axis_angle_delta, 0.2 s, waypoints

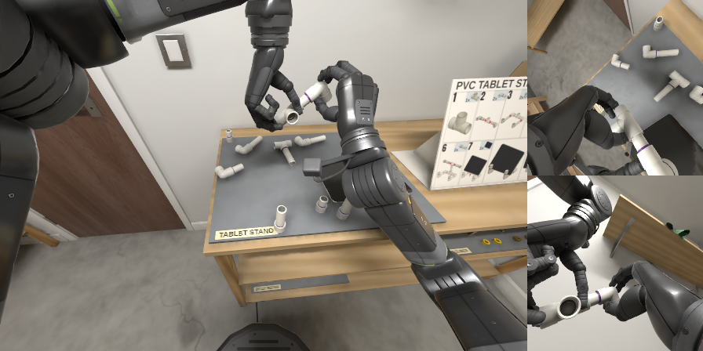R 560 -127 275, 96 23 -15, 18 -11 98, 26, tips 18 23 125, 24 66 125, 6 64 124, -10 43 56, -22 42 51. L 527 -44 224, -1 -60 -80, 7 -80 60, 35, tips 16 -12 125, 23 -63 124, 6 -61 123, -10 -43 56, -22 -41 51. Base. Head 0 35. Camera 169 -1 409, 71 0 -71, 0 -100 0

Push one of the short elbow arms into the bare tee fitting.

right position: 0.3 -0.7 0.5; rotation: -0.03 -0.48 -0.87 1.0; gripper: 1.2; thumb: -0.7 2.2 -0.7; index: -0.2 -0.6 -0.2; middle: 0.0 -0.1 0.0; ring: 0.0 0.0 0.0; little: 0.1 -0.1 0.0
left position: -0.2 0.6 -0.3; rotation: 0.80 0.54 0.27 0.6; gripper: 2.1; thumb: 0.0 -2.4 -0.4; index: -0.1 0.2 -0.1; middle: 0.0 -0.1 0.0; ring: 0.0 0.0 0.0; little: 0.1 0.0 0.1
head: -0.2 0.1
